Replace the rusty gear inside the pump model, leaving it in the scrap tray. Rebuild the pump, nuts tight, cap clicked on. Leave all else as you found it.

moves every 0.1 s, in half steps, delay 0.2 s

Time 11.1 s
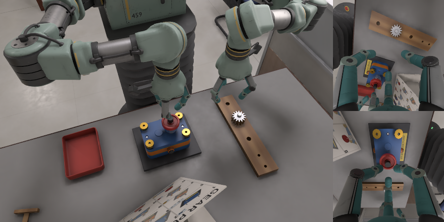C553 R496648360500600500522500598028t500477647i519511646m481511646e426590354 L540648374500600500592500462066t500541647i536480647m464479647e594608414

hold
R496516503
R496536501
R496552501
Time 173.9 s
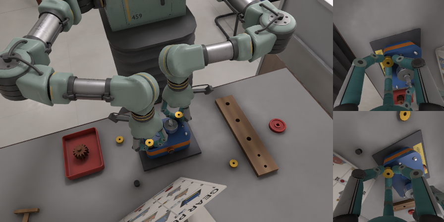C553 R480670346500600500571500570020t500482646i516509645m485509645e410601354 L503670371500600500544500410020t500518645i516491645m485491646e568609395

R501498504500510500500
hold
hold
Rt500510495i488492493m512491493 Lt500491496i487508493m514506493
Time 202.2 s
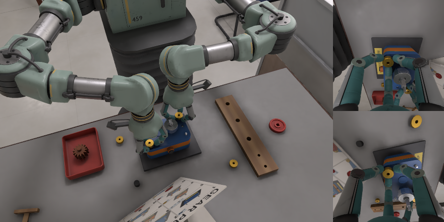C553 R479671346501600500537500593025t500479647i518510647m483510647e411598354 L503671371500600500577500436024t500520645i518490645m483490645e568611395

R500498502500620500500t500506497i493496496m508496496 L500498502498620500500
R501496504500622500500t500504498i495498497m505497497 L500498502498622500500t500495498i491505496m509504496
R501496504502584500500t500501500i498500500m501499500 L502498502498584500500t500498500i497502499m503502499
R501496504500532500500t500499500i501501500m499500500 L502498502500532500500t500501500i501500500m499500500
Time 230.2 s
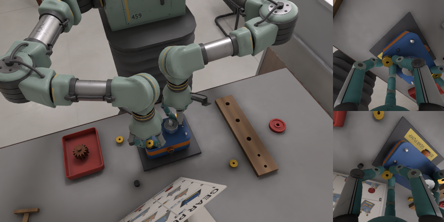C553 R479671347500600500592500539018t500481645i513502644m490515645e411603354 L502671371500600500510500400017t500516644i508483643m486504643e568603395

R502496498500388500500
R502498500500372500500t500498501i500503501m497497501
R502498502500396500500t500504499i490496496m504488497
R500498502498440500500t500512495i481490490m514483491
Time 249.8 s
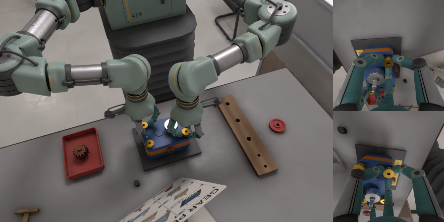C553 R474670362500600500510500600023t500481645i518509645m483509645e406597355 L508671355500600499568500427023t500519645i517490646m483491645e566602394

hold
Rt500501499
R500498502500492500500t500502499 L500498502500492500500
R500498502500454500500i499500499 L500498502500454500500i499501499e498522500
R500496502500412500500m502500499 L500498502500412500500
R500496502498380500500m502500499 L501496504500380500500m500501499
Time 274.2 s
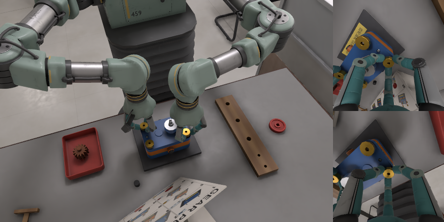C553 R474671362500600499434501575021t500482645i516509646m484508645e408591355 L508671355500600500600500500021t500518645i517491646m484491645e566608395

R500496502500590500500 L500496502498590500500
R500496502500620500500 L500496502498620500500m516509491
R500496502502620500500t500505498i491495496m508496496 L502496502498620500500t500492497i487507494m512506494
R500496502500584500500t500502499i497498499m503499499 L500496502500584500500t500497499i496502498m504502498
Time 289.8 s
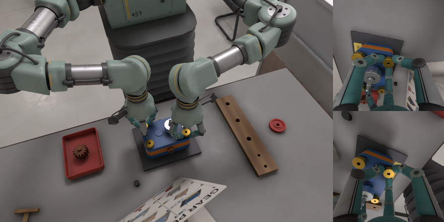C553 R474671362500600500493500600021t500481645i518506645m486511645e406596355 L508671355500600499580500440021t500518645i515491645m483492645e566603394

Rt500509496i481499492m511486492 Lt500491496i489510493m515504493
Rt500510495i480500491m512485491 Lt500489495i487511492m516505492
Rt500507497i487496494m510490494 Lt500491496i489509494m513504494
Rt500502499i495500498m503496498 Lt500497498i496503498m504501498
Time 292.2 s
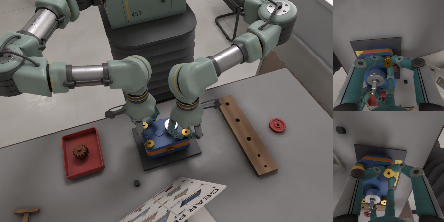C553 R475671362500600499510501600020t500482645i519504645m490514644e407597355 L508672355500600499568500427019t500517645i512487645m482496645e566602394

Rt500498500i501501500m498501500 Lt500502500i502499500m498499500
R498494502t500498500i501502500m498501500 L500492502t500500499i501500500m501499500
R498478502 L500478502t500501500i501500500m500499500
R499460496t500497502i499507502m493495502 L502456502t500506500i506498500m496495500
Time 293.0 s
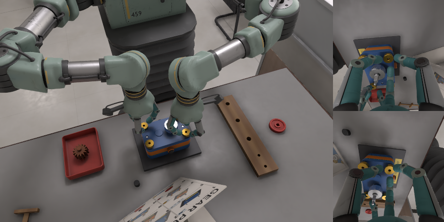C553 R474666360500600499511501599026t500477646i519510646m484511646e405593355 L509665355500600499568500427036t500526645i520484645m475491645e567597394

R483524369500512500500 L647518533500478502500
R486548387500510502500i503502502 L658530535500476502500
R488562415 L656536535502476500500i501500500
R490562437498504500500 L652538536502476498500
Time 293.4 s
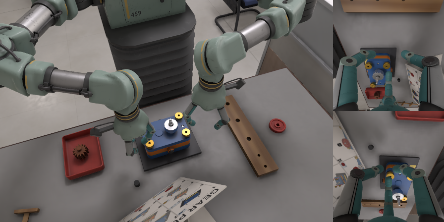C553 R471663338500600500518500598027t500478647i519510646m482511646e404592356 L526658358500600499575500434066t500541646i535479646m464480646e581592403

R491552459 L648542535500478498500
R494538473498504500500 L646546535500478498500
R498520486498502500500 L639548532500478500500
L630546529500480500500
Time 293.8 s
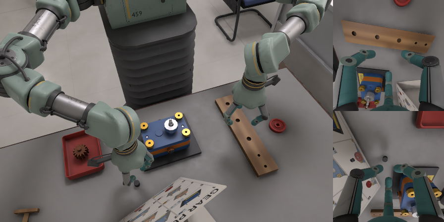C553 R469675324500600501521499598029t500478647i520511647m481511646e407599355 L555665364500600499584500446067t500541646i536479646m464480646e599597419

L609540525500484500500m500499500
L588532520500486498500
L563524516500490498500
L544516511500492498500
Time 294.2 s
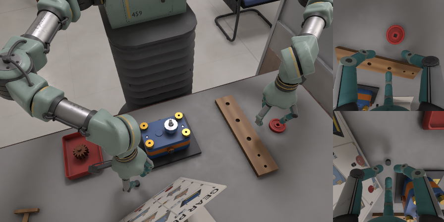C553 R469677322500600500522500598029t500478647i520511647m481511646e408601355 L579674369499600500590501457067t500541646i536479646m464480646e608602433

L523508506
hold
hold
L498496502
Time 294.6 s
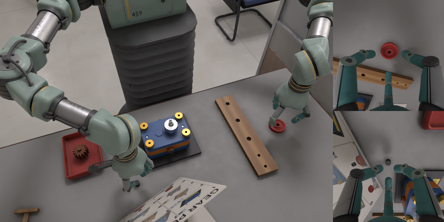C553 R469677322500600500522500598029t500478647i520511647m481511646e408601355 L589678371500600500592500462067t500541646i536479646m464479646e610604437

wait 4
L496496501
hold
hold
hold
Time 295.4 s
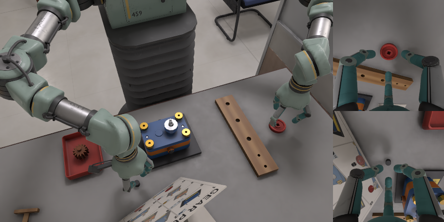C553 R469677322500600500522500598029t500478647i520511647m481511646e408601355 L589678371500600500592500462067t500541646i536479646m464479646e610604438

R498518500 L498518502
R496538501 L500538502
R496554501 L500552502
R496552501500500498500 L500548502
R496540501 L500538502
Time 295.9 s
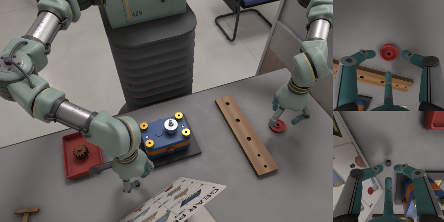C553 R469681322500600500522500598029t500478647i520511647m481511646e409603354 L589681371500600500592500462067t500541646i536479646m464479646e610605437

R496528501t500505500i496498500m503498500 L500526502t500496500i497502500m503502500
Rt500511500i490494500m510494500 L498512502t500493500i494504500m506504500
R498504502t500505498i494497498m505497498 Lt500496499i494504499m506503499
Rt500503500i497499500m502499500 Lt500498500i498501500m502501500
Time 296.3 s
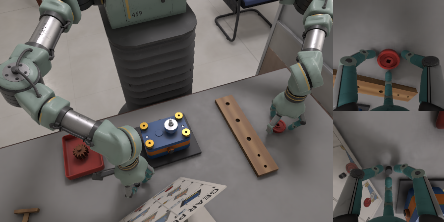C553 R468689322500600500522500598028t500478647i519511647m481511646e409608355 L590690371500600500592500462066t500541646i535479646m464479646e609610437

Rt500504498i495497497m504498498 Lt500496501i497502501m503502501
Rt500511496i488493494m512493495 Lt500497501i497502501m503502501
Rt500515492i481489488m519489489 Lt500496500i496502500
Rt500516492i480488488m520488488 Lt500496498i495503498m505503498
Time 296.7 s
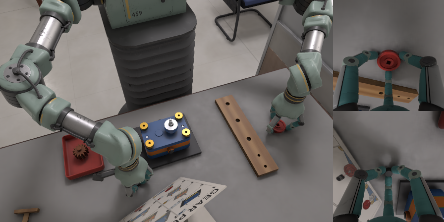C553 R468690322500600500522500598016t500485646i514508647m485508646e409609355 L590690371500600500592500462055t500535646i531482646m469482646e609610436

Lt500489496i487507495m513507495
Ri480489488 Lt500484494i480512491m520512491
R498494502 L498494500t500484495m520512492
R498482502 L498482502
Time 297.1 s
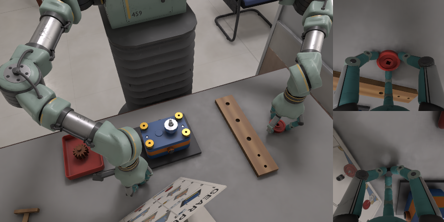C553 R468690322500600500522500598012t500487646i512507646m487507646e409609355 L590690371500600499592500462050t500533646i528483646m471483646e609610436

R498466502 L498466500
R498458502 L498458502
R498460502 L498460502
R498474502 L498472502
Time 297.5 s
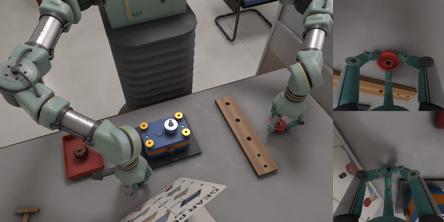C553 R468687322500600500522500598012t500487646i512507646m487507646e409607355 L590688371500600499592500462049t500532646i528484646m472484646e609609437

hold
hold
hold
hold
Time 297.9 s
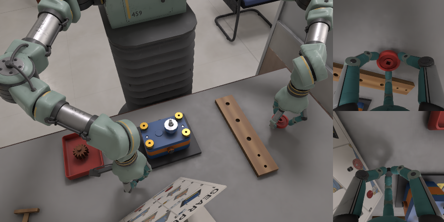C553 R468682322500600500522500598012t500487646i512507646m487507646e408604355 L590683371500600499592500462049t500532646i528484646m472484646e610606437

hold
Ri479490487m520490487
R496498503
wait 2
R498482502 L482490499
R497462505 L463482498
R488436512e486456502 L434468493500502500500e492496485
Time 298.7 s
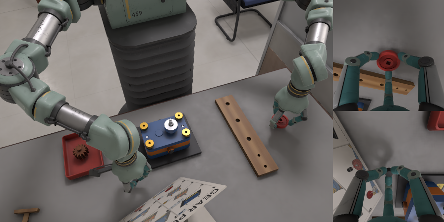C553 R468682322500600500522500598012t500487646i512507646m487508646e408604355 L590683371500600499592500462049t500532646i528484646m472484646e610606437

R474420525 L412456492e479482459
R451410547 L387448488e468470440
R435410563 L372442486502502500500e458468428
R426420571 L362440484
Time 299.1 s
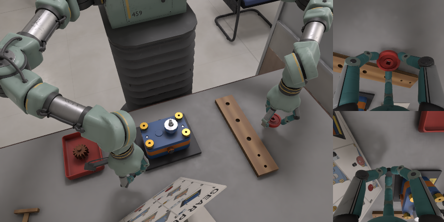C553 R466673324500600500522500598012t500487646i512507646m487508646e404597355 L580678370500600499592500461049t500532646i528484646m472484646e608605434

R430432568 L360440484500502500500
R439448561 L360444484500502500500
R450460553 L362446484
R462472541 L362450484
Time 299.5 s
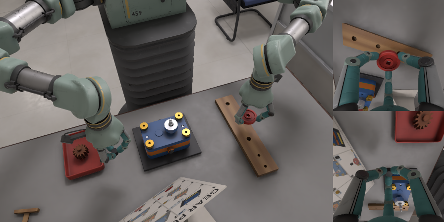C553 R454658335501600499522501598012t500487646i512507646m487508646e389588361 L556668367500600500592500460048t500532646i528484646m472484646e600599421

R472478529 L360452484500502500500
R485488519 L360456484
L364458486500502502500
L376468488500502502500
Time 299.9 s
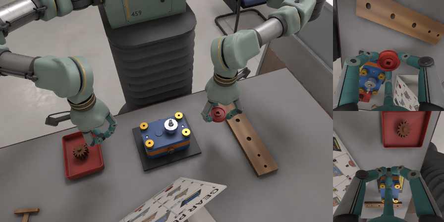C553 R446653343501600500522500598012t500487646i512507646m487508646e380585366 L530659364501600500591499459048t500532646i528484646m472484646e585595406

Ri479491487m520489487 L393478489
R502496502 L414490492
L432500495
L457512499498502500500
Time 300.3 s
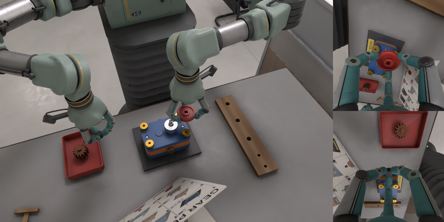C553 R445652344501600500522500598012t500487646i512507646m487508646e379585367 L506653361501600500591500458048t500532646i528484646m472484646e567592395

L478518500
L494514501
L500506502500500502500
hold
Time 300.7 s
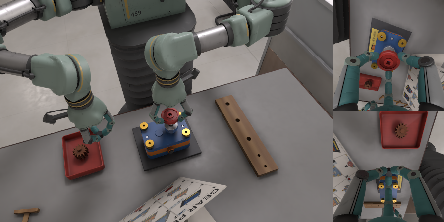C553 R445652344500600500522500598012t500487646i512508646m487508646e379585367 L496655360501600500591499458048t500532646i528484646m472484646e559593391

hold
hold
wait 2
R503496504 L505498503
hold
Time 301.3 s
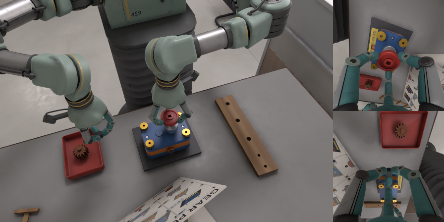C553 R445652344500600500522500598012t500487646i512508646m487508646e379585367 L496656360500600500591500458048t500532646i528484646m472484646e559594391

hold
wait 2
L501500504
L501502504498496500500
R502498502 L501506504
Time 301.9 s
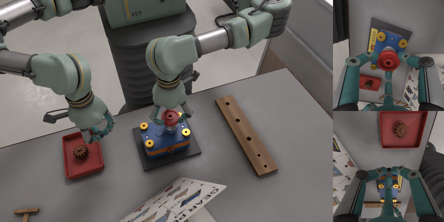C553 R446652344500600500522500598012t500487646i512508646m487508646e379585367 L496656360500600500591500458048t500532646i528484646m472484646e559594391

L503508504
L503510504i482512493m520511492
L503510504
L500510502
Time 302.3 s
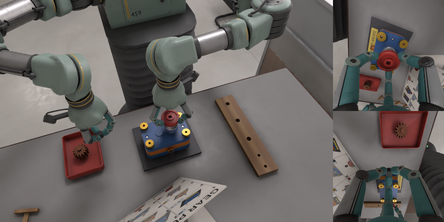C553 R446652344500600500522500598012t500487646i512508646m487508646e379585366 L496657360500600500591500459048t500532646i528484646m472484646e560595391

L500508502
L501498504
hold
hold
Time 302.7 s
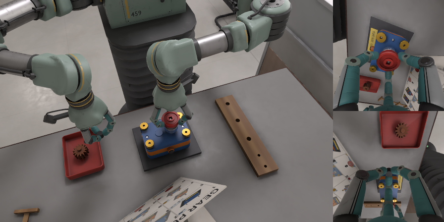C553 R446652344500600500522500598012t500487646i512508646m487508646e379585366 L496659360500600499591500459048t500532646i529484646m472484646e560596391

L502498502
hold
hold
hold
L502498502500498500500
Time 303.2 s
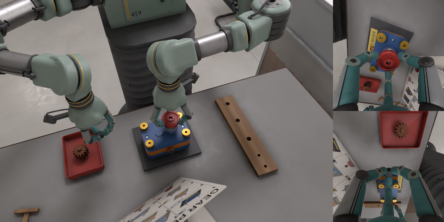C553 R446652344500600500522500598012t500487646i512508646m487508646e379585366 L496659360500600499591500459048t500532646i529484646m472484646e560596392

L502498502500494500500i480511492m518512492
hold
L503500504
L501500506500504500500
Rt500513493 L499500506500508500500
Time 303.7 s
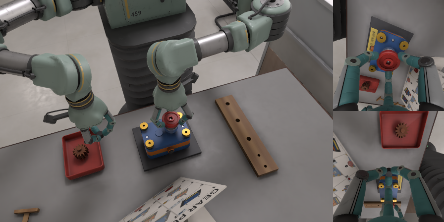C553 R446652344500600500522500598012t500487646i512508646m487508646e379585366 L497659360500600500592500462048t500532646i528484646m472484646e560596392

L497498505500510500500
hold
L496500501500502500500t500484494i482511493
L498500500500496500500
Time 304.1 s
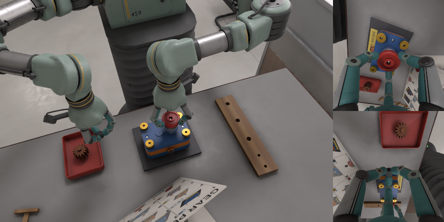C553 R446652344500600500522500598012t500487646i512507646m487508646e379585366 L496659360500600499591500458048t500532646i528484646m472485646e560596392

L502498500500492500500
L504498499500490500500
L506498501
L507500503500500500500
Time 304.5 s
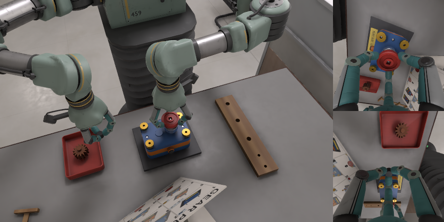C553 R446652344500600500522500598012t500487646i512507646m487508646e379585366 L496659360500600500592500460048t500532646i528484646m472484646e559596391

L505500505500504500500
L501500506500506500500
L499500504
L499500504
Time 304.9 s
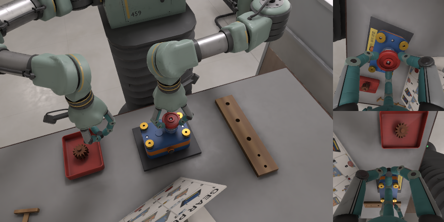C553 R446652344500600500522500598012t500487646i512507646m487508646e379585366 L497660360500600500592500460048t500532646i528484646m472484646e560597391

hold
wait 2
L501500504
L501504504
L501508504
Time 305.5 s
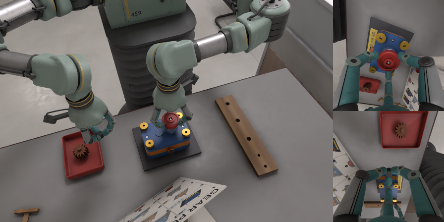C553 R446652344500600500522500598012t500487646i512507646m487508646e379585366 L496660360500600500591500459048t500532646i528484646m472484646e559597391

L501508504
L501508504
L501508504
hold
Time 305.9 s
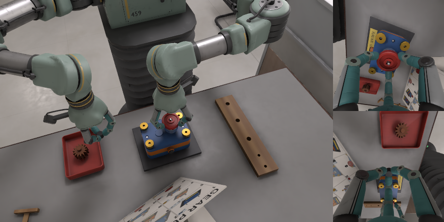C553 R446652344500600500522500598012t500487646i512507646m487508646e379585366 L496661360500600500591500459048t500532646i528484646m472484646e559598391

hold
L503500504t500485495i482510493m518511493
Rt500513494i480492489 Lt500493498i491505497m509505497
Rt500512494i481492489m519490488 Lt500501500i500500501m500500501
Lt500502500i502499500m499499500
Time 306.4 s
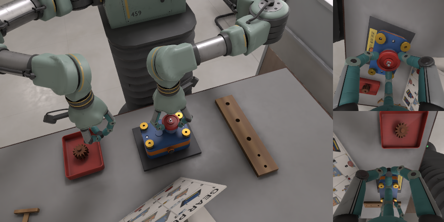C553 R446652344500600500522500598012t500487646i512507646m487508646e379585366 L496663360500600500591500459048t500532646i528484646m472484646e559599391

Rt500511494i482492490m518491489 Lt500502500i503499500m498499500
Ri482493490 Lt500503500i503498500m497498500
L502496502t500506500i506497500m495497500
L500478502i505497500m495497500
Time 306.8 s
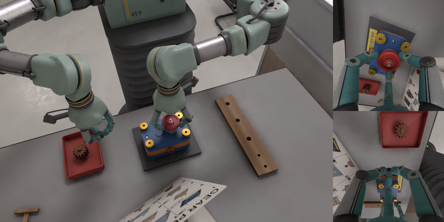C553 R446652344500600500522500598012t500487646i512508646m487508646e379585366 L496663360500600500591500459053t500535646i530483646m469483646e559599391

R505496503 L507456505
R520494509 L533434519
R543490517 L569426535i501499500
R579484528 L608428553
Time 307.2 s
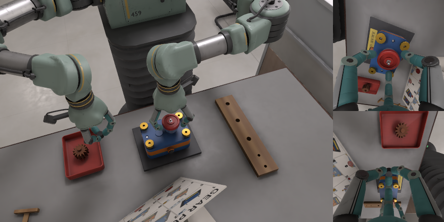C553 R446652344500600500522500598012t500487646i512508646m487508646e379585366 L497660360500600500591500459065t500540646i535480646m465480646e560597391

R611482537t500511495i483493491 L630440566
R637486545 L637454571
R646494549 L631466568
R640502548 L613478559
